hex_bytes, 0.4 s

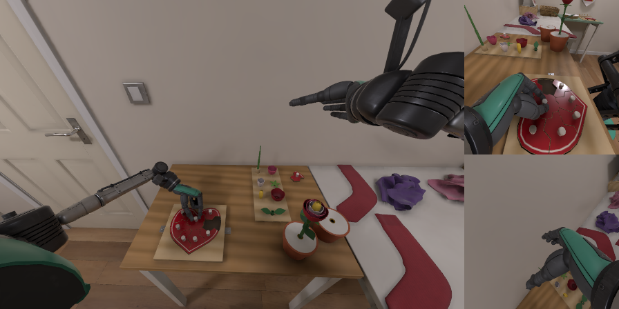R 187 123 369, -49 39 78, 86 6 51, 96, tips 15 -12 123, 21 106 124, 4 106 125, -13 107 122, -28 104 102. L -149 545 322, 17 76 -62, -96 0 -27, 2, tips 15 -35 125, 16 -59 126, 7 -44 66, -10 -41 59, -22 -41 54. Camera 580, -1 61 79, 100 2 0

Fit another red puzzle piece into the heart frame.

8008008008008008000008008008008008008008008008008008008008008008007F980080A800800800EA87F88728107F279480F800800800800800800800800800
